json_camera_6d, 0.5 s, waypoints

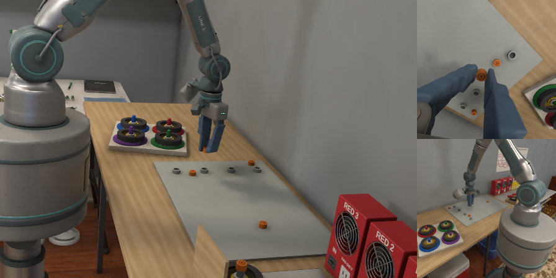R -11 25 1625, -11 94 33, -63 -32 71, 20. Base. Camera 676, 11 -94 -33
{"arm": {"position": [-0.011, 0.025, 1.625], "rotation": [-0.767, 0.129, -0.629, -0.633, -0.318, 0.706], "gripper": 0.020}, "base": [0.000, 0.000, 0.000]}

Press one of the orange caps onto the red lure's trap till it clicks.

{"arm": {"position": [-0.076, -0.045, 1.800], "rotation": [-0.766, 0.134, -0.628, -0.633, -0.326, 0.703], "gripper": 0.000}, "base": [0.000, 0.000, 0.000]}
